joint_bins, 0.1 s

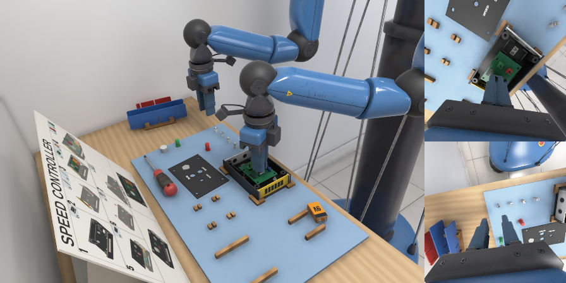R joints 15 -4 117 0 -113 -14, 388 -296 95, 0 0 -100, 0 100 0, 30. L joints -35 8 98 0 -106 149, 409 -15 67, 0 0 -100, -91 -41 0, 4. Torso joints 730. Camera 774 460 566, -37 -73 -57, -85 52 -10

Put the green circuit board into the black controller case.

128 128 128 128 128 128 82 128 128 127 128 129 128 0 128
